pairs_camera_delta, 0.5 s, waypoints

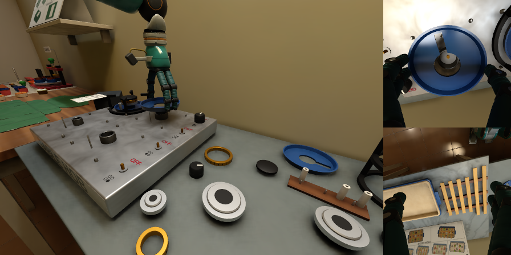R 399 105 -292, 0 90 44, -71 -31 63, 126, tips 0 -75 146, 12 74 147, -12 74 147. L -97 -85 466, -1 90 43, -60 -35 72, 115, tips 0 67 146, 12 -65 147, -12 -65 147. Base. Head 45 26. Camera 240, 0 -90 -44

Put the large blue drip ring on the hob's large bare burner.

R: position x=+0 y=+0 z=+0 | L: position x=+0 y=+10 z=+7 rotation rx=+0.0 ry=-0.5 rz=-0.2 grip=-15 thumb thumb_x=+0 thumb_y=-9 thumb_z=+2 index index_x=+0 index_y=+7 index_z=+1 middle middle_x=+0 middle_y=+7 middle_z=+1 | base forward=+0 left=+0 turn_left=+0.0 | head pan=-0.1 tilt=+0.0
